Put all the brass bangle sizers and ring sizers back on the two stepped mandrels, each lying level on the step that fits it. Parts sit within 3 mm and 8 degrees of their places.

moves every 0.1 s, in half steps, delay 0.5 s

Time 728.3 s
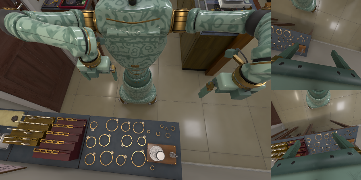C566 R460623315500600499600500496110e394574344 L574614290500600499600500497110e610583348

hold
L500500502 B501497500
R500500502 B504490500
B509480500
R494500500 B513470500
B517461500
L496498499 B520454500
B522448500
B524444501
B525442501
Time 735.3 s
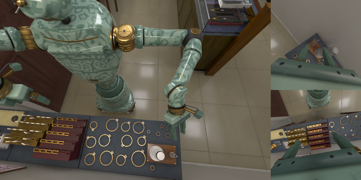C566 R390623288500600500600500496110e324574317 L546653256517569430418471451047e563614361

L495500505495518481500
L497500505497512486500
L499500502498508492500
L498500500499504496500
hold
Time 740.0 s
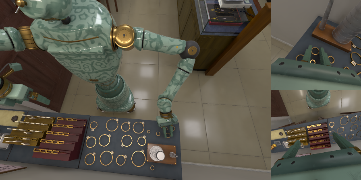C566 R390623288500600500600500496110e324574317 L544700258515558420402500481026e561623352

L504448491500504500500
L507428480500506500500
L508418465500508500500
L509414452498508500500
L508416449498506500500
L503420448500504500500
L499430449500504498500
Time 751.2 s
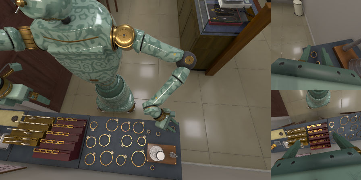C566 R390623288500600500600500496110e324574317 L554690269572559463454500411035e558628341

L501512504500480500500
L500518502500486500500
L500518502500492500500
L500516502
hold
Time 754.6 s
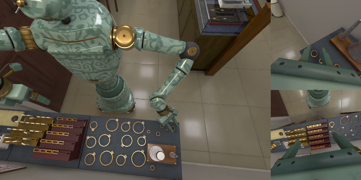C566 R390623288500600500600500496110e324574317 L553694268553559439424500435035e561624351

L502484501500478500500
L502484501500470500500
L500486502500464500500
L500488502500462500500
L502490501502462500500
L503494503502464500500
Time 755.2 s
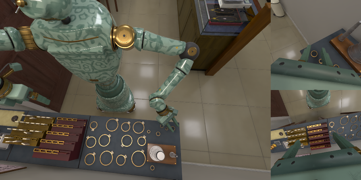C566 R390623288500600500600500496110e324574317 L554693268555559441427500432035e561624350

L501498504500468498500e481512459
L500502502500472498500
L500510500500478500500
L500518502500484500500
L500520502500490500500
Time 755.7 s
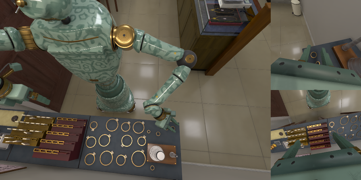C566 R390623288500600499600500496110e324574317 L554690269571559461452500412035e558628341

L500516502
L499510502
hold
hold
hold
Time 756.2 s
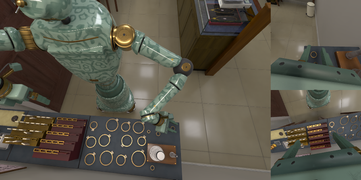C566 R390623288500600499600500497110e324574317 L554692269578559479474500404035e554632333

hold
L506488500
L516476498
L538464495
L560458491
L576462489
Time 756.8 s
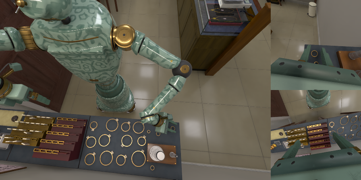C566 R390623288500600500600500496110e324574317 L554694269578559480475500403035e553633332

L583468487
L581476488
L572482492
L559490495
L545494497
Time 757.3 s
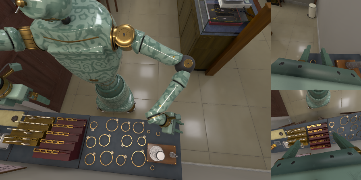C566 R390623288500600500600500496110e324574317 L564686268578559480475500403035e556629336

L529496499
L518498499
hold
hold
hold
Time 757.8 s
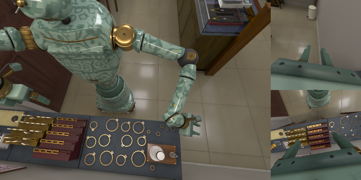C566 R390623288500600500600500496110e324574317 L583682266578559481476500403035e559625342

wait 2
L502498500501500504540
L504498499503500512540
L508500500505500521540
L512502499508500531500
L512500497509500535500
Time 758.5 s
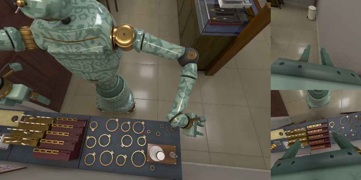C566 R390623288500600500600500496110e324574317 L586682265578559480475500403035e559624343

L511500495509500537500
L511500495510500539500
L512500497509500537500
L510500499509500535500
L510500499508500531500
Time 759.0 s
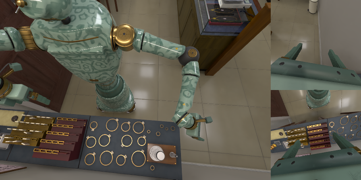C566 R390623288500600500600500497110e324574317 L588682265569571483475500403090e559623343

L506500499506500525500
L502502500505500521500
L500502500503500514500
L500500502502500508500
hold
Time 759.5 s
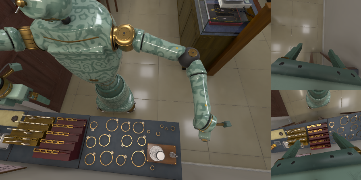C566 R390623288500600499600500496110e324574317 L591683264540591490476500403090e558622341

hold
hold
hold
hold
L486494502
